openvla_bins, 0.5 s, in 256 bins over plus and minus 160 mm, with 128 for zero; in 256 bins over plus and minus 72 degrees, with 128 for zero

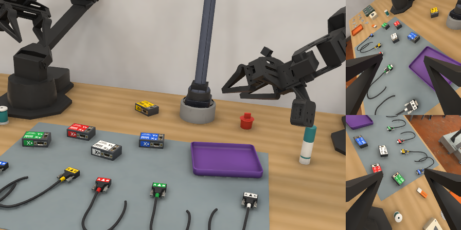R -331 -174 1076, 36 88 -30, -59 -3 -81, 66. L 128 -44 925, -75 34 57, 64 12 76, 66. Camera 522, 6 -92 -40

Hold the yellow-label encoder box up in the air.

192 143 167 138 56 115 255 128 128 128 128 128 128 255
